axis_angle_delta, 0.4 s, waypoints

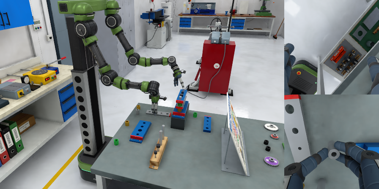R 580 -191 935, 2 0 -100, 9 -100 0, 8, tips 0 -12 144, 12 13 146, -12 12 146. L 692 225 980, 24 -3 -97, 58 -80 17, 126, tips 0 75 145, 12 -74 147, -12 -74 147. Base. Camera 943 -1574 1760, -29 85 -43, 95 31 -1

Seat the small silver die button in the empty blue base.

right position: -3.8 -9.9 3.5; rotation: -0.15 -0.50 -0.85 14.2; gripper: 0.0; thumb: 0.0 1.6 -0.7; index: 0.0 -1.3 -0.5; middle: 0.0 -1.4 -0.6
left position: 0.0 0.0 0.0
base: 0.0 0.0 0.0
